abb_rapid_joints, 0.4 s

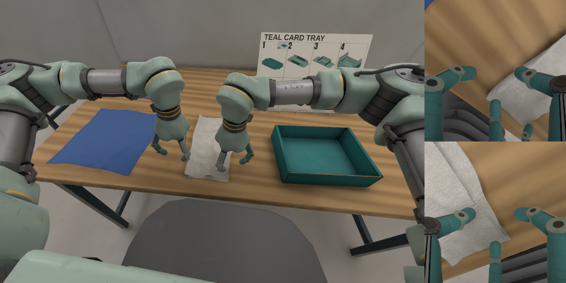R joints 96 14 -97 108 -117 100 30, 417 3 837, 0 -1 -100, -84 -54 1, 60, tips 0 -38 146, 33 19 147, -33 19 147. L joints 94 41 -90 122 -123 112 33, 413 172 860, 0 3 -100, 98 -20 0, 59, tips 0 38 146, 33 -18 146, -32 -18 146. Torso joints 247. Base. Head 9 49. Camera 103 13 1280, 65 10 -75, 15 -99 0
T_ROB_R: MoveAbsJ [96.4,13.6,-97.3,107.8,-116.5,99.7,30.3], vmax, fine, tool0;
T_ROB_R: g_MoveTo 60.5;
T_ROB_R: Set_thumb [0.0,-38.5,146.2];
T_ROB_R: Set_index [33.1,19.0,146.7];
T_ROB_R: Set_middle [-33.0,19.2,146.7];
T_ROB_L: MoveAbsJ [94.5,41.2,-90.5,122.2,-123.2,112.0,33.1], vmax, fine, tool0;
T_ROB_L: g_MoveTo 59.1;
T_ROB_L: Set_thumb [0.0,38.1,146.1];
T_ROB_L: Set_index [32.6,-18.5,146.2];
T_ROB_L: Set_middle [-32.3,-18.3,146.1];
Set_torso [247.1];
Set_base [0.0,0.0,0.0];
Set_head [8.6,48.7];

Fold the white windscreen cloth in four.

T_ROB_R: MoveAbsJ [96.3,13.6,-97.4,107.8,-116.6,99.5,30.3], vmax, fine, tool0;
T_ROB_R: g_MoveTo 60.9;
T_ROB_R: Set_thumb [0.0,-39.0,146.2];
T_ROB_R: Set_index [32.9,18.8,147.1];
T_ROB_R: Set_middle [-33.8,19.3,146.7];
T_ROB_L: MoveAbsJ [93.3,39.6,-91.4,122.0,-123.0,108.9,26.4], vmax, fine, tool0;
T_ROB_L: g_MoveTo 60.8;
T_ROB_L: Set_thumb [0.0,38.5,146.1];
T_ROB_L: Set_index [33.8,-19.0,146.3];
T_ROB_L: Set_middle [-33.5,-18.8,146.2];
Set_base [0.0,-0.1,0.0];
Set_head [8.7,48.7];
